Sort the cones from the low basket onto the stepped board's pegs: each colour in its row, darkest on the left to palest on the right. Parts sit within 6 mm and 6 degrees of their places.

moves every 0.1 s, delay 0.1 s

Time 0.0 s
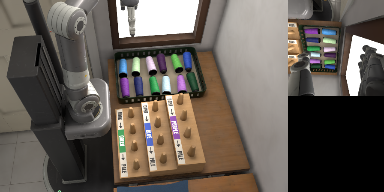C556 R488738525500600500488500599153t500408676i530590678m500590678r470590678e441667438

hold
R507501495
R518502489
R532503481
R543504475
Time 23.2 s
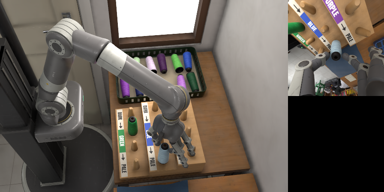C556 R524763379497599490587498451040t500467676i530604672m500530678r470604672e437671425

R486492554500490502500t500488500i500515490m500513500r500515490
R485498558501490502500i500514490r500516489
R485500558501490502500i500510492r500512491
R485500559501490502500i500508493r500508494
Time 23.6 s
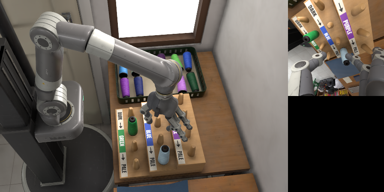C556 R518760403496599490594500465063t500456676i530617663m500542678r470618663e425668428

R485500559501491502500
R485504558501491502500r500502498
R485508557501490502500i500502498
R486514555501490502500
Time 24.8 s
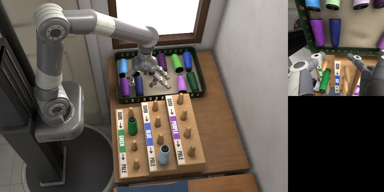C556 R502787467493599488599508508066t500454676i530624657m500543678r470622659e428670439

R499509508
R499503503500499500500
hold
hold
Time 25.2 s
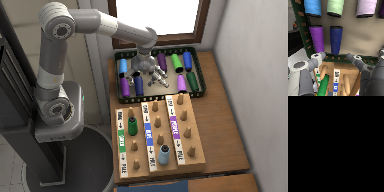C556 R501792471493599487599508511066t500454676i530624657m500543678r470622659e431671441

hold
R500500499
R500501499t500504500m500495500r500503497
R500504499t500505500
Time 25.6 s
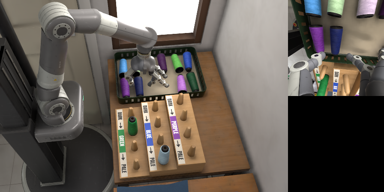C556 R501792471493599488599508511066t500454676i530624657m500543678r470622659e431671441

R499508499t500505500m500495500
R499510499t500505500m500494500r500503497
R499510499t500505500m500494500
R499510499501500500500t500505500
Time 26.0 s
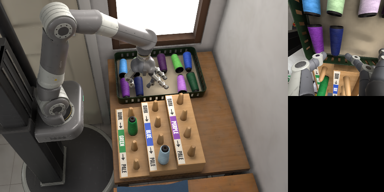C556 R500796471493599488599508511054t500459676i530624657m500537678r470621660e433671442

R499510499t500508498i500498502m500489497r500503498
R499514498t500503500i500501500m500499500r500504496
R499519497m500501500r500504496
R499519497
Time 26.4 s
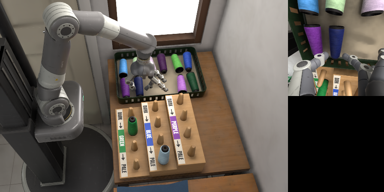C556 R500801470493599488599508512041t500465675i530624657m500529677r470622659e435672443

R499516498r500501499
R499509499
hold
hold
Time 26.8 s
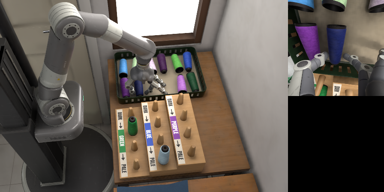C556 R499808469493599488599508511046t500464676i530625656m500533678r470625657e438673445

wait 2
Rt500505500m500496500
Rm500495500
Rt500505500
Rt500506500m500495500
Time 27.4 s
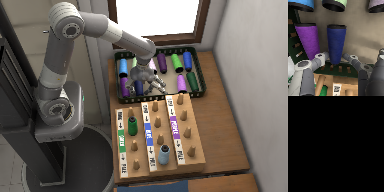C556 R499807469493599488599508511039t500468676i530625656m500530678r470625657e438673444

Rt500502500m500495500
Rt500502499i500499501m500496499r500499501
Rt500505498i500495504m500492497r500495504
Rt500508497i500493506m500488496r500493506
Ri500493506r500492506
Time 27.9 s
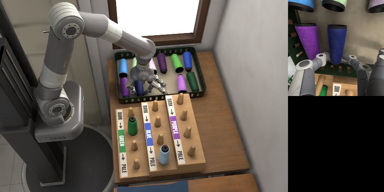C556 R499807469493599488599508511035t500469676i530624657m500528678r470623658e438673444

R500500500t500508498i500492506r500492506
Ri500492506r500492506
Ri500492506m500488497r500492505
Ri500492505r500492505
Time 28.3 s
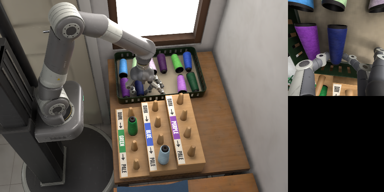C556 R499807469493599488599508511034t500470675i530614666m500528678r470613666e438673445

R500498500t500507498i500492505m500490497r500492505
R501487501502501500500t500505499i500492505m500492498r500492505
R502473502505501500500t500504499i500492504m500493498r500493504
R503458504508501500500t500503499i500496502m500494498
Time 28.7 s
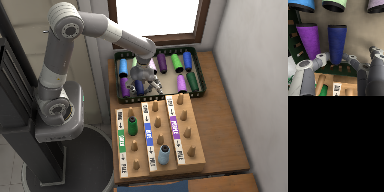C556 R500805470493599490599508511034t500470675i530605671m500528678r470605671e437673444

R503447505510500501500i500499500m500495499r500501500
R505443503510497500500t500503500i500505497r500505498
R508443497509494500500t500503500i500507496m500496499r500507496
R512446486505489500500t500502500i500507496r500506496
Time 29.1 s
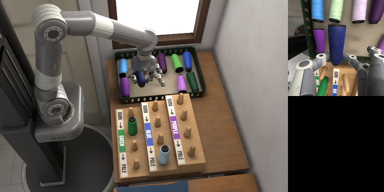C556 R502780472494600505599505515035t500470676i530603672m500528678r470604672e422668434

R516450474502484499500i500506496r500506496
R518456465501480499500i500505497m500496499r500505497
R521463459501479499500i500504497r500504497
R524474455500478499500i500503498r500503498
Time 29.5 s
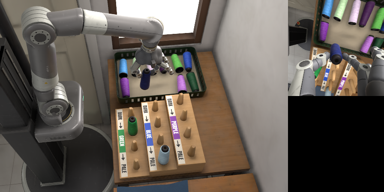C556 R509759459494600508592502540035t500470676i530611668m500528678r470611668e420668431

R525485453500478499500i500502498
R522496458500482499500i500502499r500502499
R517502467500487499500m500497499
R510503480500492499500
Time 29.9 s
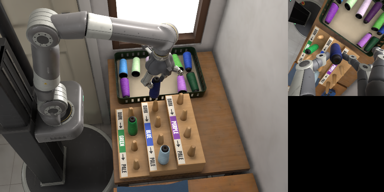C556 R519753440494600507576500565035t500470676i530614666m500528678r470614666e426669430

R506502489500496499500i500501500
hold
R501500499499500500500
R500500500i500503497r500501499
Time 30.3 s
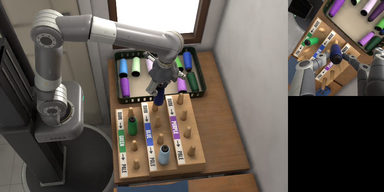C556 R521754436494600507572499569035t500470676i530616665m500528678r470614665e427669430

hold
R498500501t500503499m500495499
R493503506501500498500t500504499i500496503m500493498r500496502
R489506510502500496500i500492506r500493505
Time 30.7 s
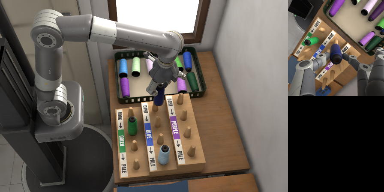C556 R520755436495600507572499569035t500470676i530618662m500528678r470615665e426669430

R491509507t500505499m500493498r500492505
R497512502i500493505r500494504
R500518500i500495503r500494503
R500523500
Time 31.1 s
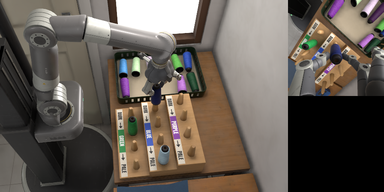C556 R518759439498600508572496569034t500470676i530610668m500528678r470607670e423668429

R500528500500500499500
R500531500i500497502r500499501
R499525500
R500516500
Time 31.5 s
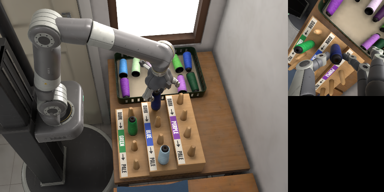C556 R518771439498600508572496569034t500470676i530606671m500528678r470603672e426669430

R500508500
hold
hold
Rt500503499m500495499
